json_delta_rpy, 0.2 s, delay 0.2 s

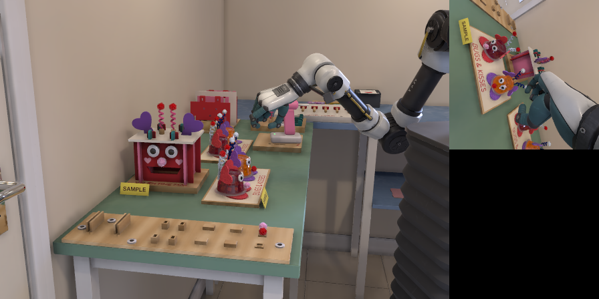R 456 -334 133, 28 -37 -89, 92 36 14, 15, tips 17 26 106, 17 69 108, 6 44 74, -10 41 66, -22 39 60. Base. Camera 757 947 434, -14 -95 -27, -99 15 0

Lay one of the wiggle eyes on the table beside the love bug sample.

{"arm": {"position": {"x": -0.4, "y": -0.4, "z": 0.1}}, "base": {"forward": -0.4, "left": 29.2, "turn_left": 2.5}}
